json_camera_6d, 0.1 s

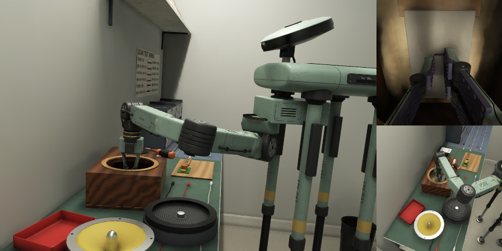R -220 189 1200, -7 98 16, 100 7 2, 13. Base. Camera 462, 7 -99 -15
{"arm": {"position": [-0.220, 0.189, 1.200], "rotation": [-0.009, -0.159, 0.987, 0.997, 0.070, 0.020], "gripper": 0.013}, "base": [0.000, 0.000, 0.000]}

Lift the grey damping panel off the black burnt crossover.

{"arm": {"position": [-0.219, 0.183, 1.199], "rotation": [-0.009, -0.160, 0.987, 0.997, 0.070, 0.021], "gripper": 0.007}, "base": [0.000, 0.000, 0.000]}
